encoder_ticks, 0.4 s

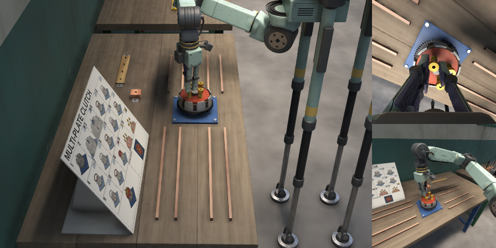R joints 21 105 -71 111 -69 102 -115, 564 260 125, 0 0 -100, 50 -86 0, 16. Torso joints 582. Base. Camera 535 1714 1052, 2 -80 -60, -100 -2 -1
2282,3238,1244,3309,1261,3211,737,16,582,0,0,2048

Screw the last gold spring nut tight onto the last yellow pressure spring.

2284,3232,1237,3315,1254,3205,738,9,582,0,0,2048
